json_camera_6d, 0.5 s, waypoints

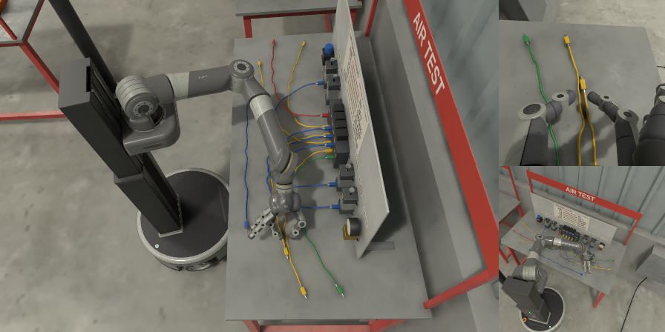R 134 249 1348, 6 94 33, -100 4 8, 20, tips 0 -23 176, 30 125 157, 0 20 178, -30 125 157. Base. Camera 1368, -8 -49 -87
{"arm": {"position": [0.134, 0.249, 1.348], "rotation": [-0.066, 0.335, -0.940, -0.996, 0.036, 0.082], "gripper": 0.020, "thumb": [0.000, -0.023, 0.176], "index": [0.030, 0.125, 0.157], "middle": [0.000, 0.020, 0.178], "ring": [-0.030, 0.125, 0.157]}, "base": [0.000, 0.000, 0.000]}

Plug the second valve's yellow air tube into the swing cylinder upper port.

{"arm": {"position": [0.134, 0.258, 1.351], "rotation": [-0.086, 0.335, -0.938, -0.996, 0.001, 0.092], "gripper": 0.020, "thumb": [0.000, -0.023, 0.176], "index": [0.030, 0.125, 0.157], "middle": [0.000, 0.021, 0.178], "ring": [-0.030, 0.124, 0.157]}, "base": [0.000, 0.000, 0.000]}
